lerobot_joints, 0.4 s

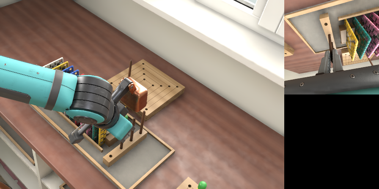R joints 54 -13 120 26 53 -57, 438 -381 912, 49 -8 -87, 16 99 0, 8. Camera -34 -667 1593, 64 33 -70, 55 -83 11
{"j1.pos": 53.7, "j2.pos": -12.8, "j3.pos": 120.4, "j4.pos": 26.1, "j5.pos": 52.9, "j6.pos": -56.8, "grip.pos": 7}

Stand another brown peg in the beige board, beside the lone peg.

{"j1.pos": 53.6, "j2.pos": -13.1, "j3.pos": 119.2, "j4.pos": 25.5, "j5.pos": 54.1, "j6.pos": -55.9, "grip.pos": 0}
